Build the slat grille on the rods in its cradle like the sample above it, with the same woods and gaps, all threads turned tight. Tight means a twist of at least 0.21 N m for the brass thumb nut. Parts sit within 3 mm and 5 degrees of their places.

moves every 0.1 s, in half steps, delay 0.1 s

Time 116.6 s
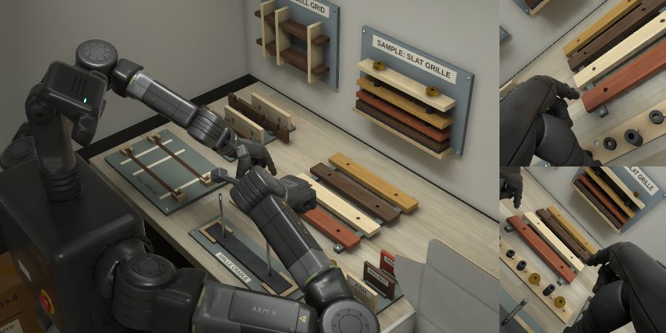C537 R506749531507599516559483579072t515488623i515606624m506544575r490540566l479539559e524730438 L488778597503600496421500439072t515512623i515394624m506457575r490460566l478460560e399705620

R477506488489524511500e508484537
R481504489489520509500e506486530
R485502489491518507500e504488524
R487500489494514504500e503490520
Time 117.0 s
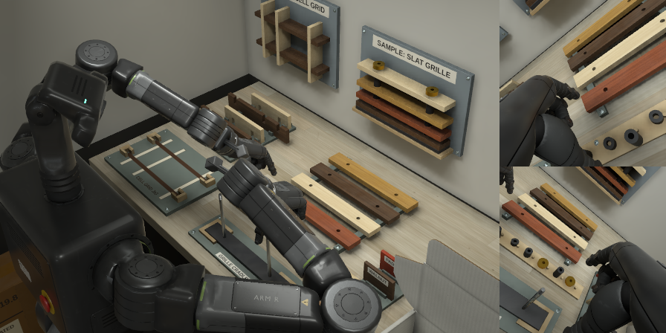C537 R500751528499600508573496568072t515488623i515606624m506544575r490540566l479539559e526726445 L488778597503600496421500439072t515512623i515394624m506457575r490460566l478460560e399705620

R491500491496510502500e501492514
R492500493498508502500
hold
hold
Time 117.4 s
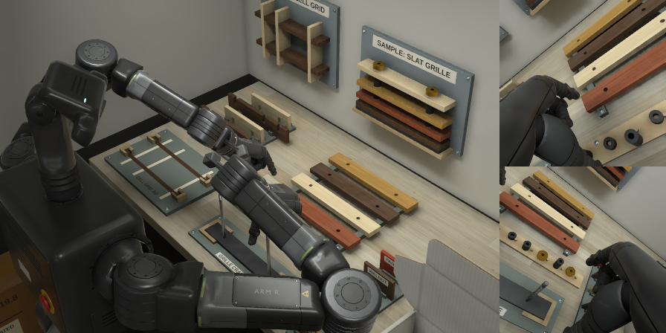C537 R498751527497600505579500561072t515488623i515606624m506544575r490540566l479539559e526725448 L488778597503600496421500439072t515512623i515394624m506457575r490460566l478460560e399705620

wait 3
R498496498
R496496498
hold
hold
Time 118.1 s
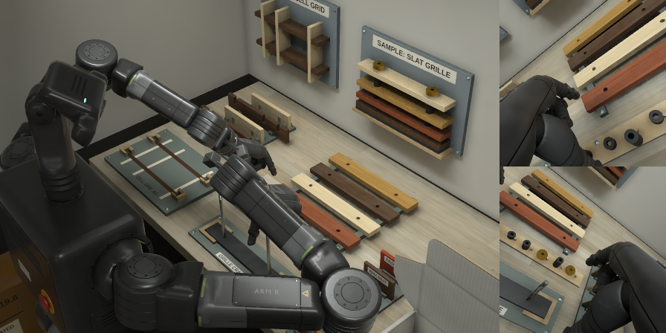C537 R498751526497600504579500561072t515488623i515606624m506544575r490540566l479539559e526725448 L488778597503600496421500439072t515512623i515394624m506457575r490460566l478460560e399705620

hold
R519508513t500504501i500496501 L517502513t500496501i500504501
R540518531t500510502i500491502 L536506528t500490502i500509502
R561530548t500511501i500489501 L557510544t500489501i500511501
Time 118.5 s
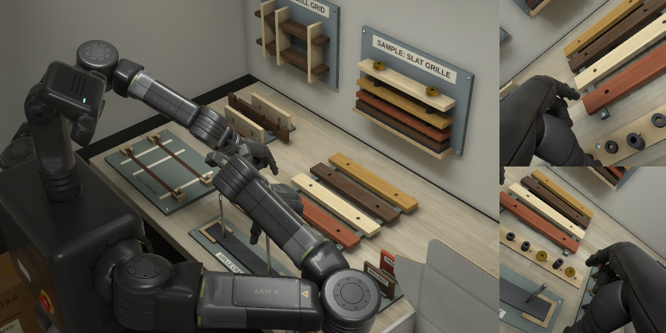C537 R501753528497600505579500561068t515490624i515603625m506544575r490540566l479539559e526725448 L490778599503600496421500439068t515510624i515397625m506457575r490460566l478460560e400705619

R574534557t500513500i500487500 L571512555t500487500i500513500e545508485
R580538561t500510500i500489500e499514514 L576514561t500490500i500511500
R582538563500500498500t500511500i500488500 L578512561t500489500i500512500
R580536563i500494500 L578510559i500506500
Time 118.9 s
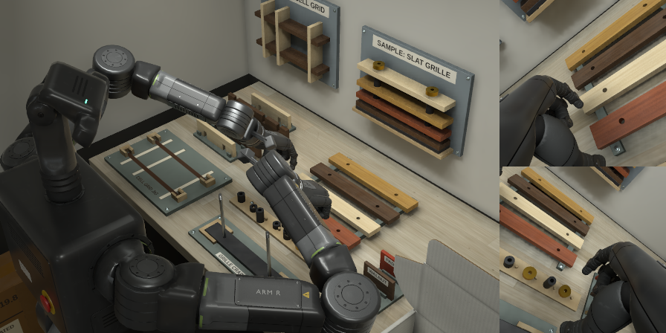C537 R518761542496600504579501561043t515507625i515585626m506544575r490540566l479539559e526729452 L507781612503600496421500439042t515493625i515415626m506457575r490460566l478460560e412708615

R578540563i500496500m500500499r500500499 L576514561i500504500m500500499r500499499
R580538563t500499500m500499500r500500499 L576512561t500501500
R582538563t500503500i500496500r500501500 L574512559t500497500i500504500
R580538563r500500501e493510552 L559510546
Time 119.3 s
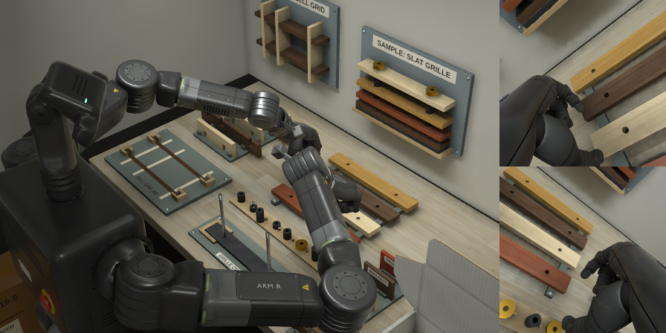C537 R535770555496600503579501561036t515511625i515580625m506543574r490540566l479539559e525733460 L523784625503600495421499439036t515489625i515420625m506456574r490459566l478460559e425717608

R580538563e490508557 L542506533m500500501r500500501
R580536563t500500499e488506565 L521500515t500500499
R580538563t500505499i500493499m500501499r500500499 L506500504t500495499i500507499m500500499r500500499l501500499
R578536563t500501500i499500500m500501500 L498498500500500500500t500499500i499500500m500500499r500501500l501501500
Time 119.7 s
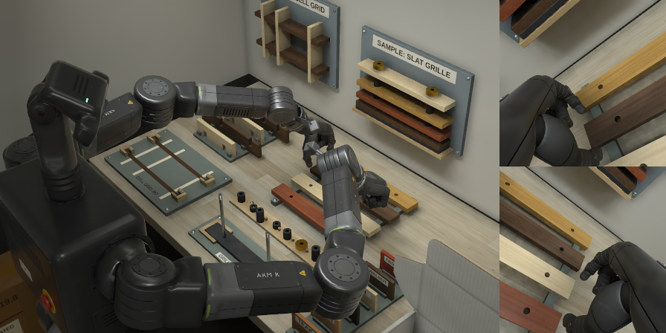C537 R551777567496600503579501561032t515513624i515578625m506543574r490540567l479539559e523734469 L529786629503600496421500439032t515487624i515422625m506457575r490459566l478460559e432721603

R574534563t500504500i500498500 L496498500t500496500i500502500
R563528552t500500501i500503500 Lt500500501i500497500m500500501r500500501
R546520537i500502500 Li500498500
R523506520t500499500
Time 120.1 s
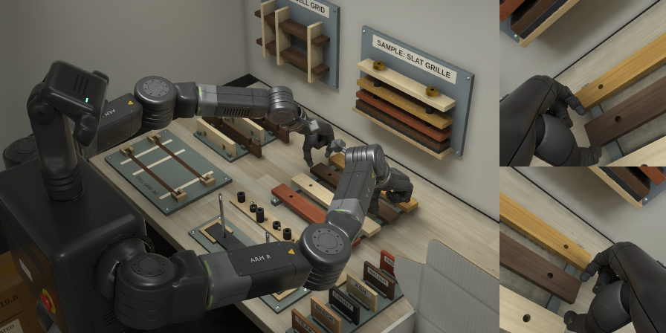C537 R566785579496600503579501561029t515516625i515577625m506544574r490540566l479539559e516735490 L529786630503600495421499439029t515484625i515423625m506457574r490460566l479461560e432721602

R506498506
hold
hold
hold
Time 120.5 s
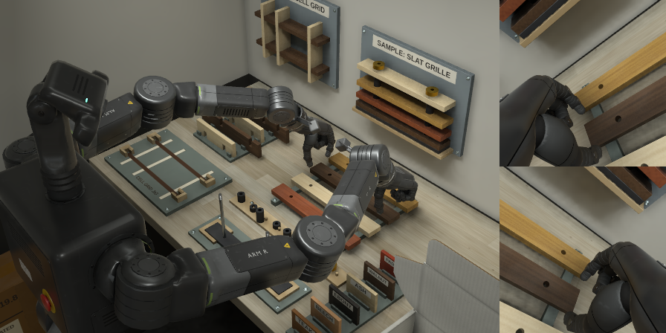C537 R567785580497600504579500561030t515516624i515578625m506544574r490540566l479539559e515735491 L529786630503600496421500439030t515484625i515422625m506457574r490460566l479461560e432721603

hold
L496498496
hold
L496496496
hold
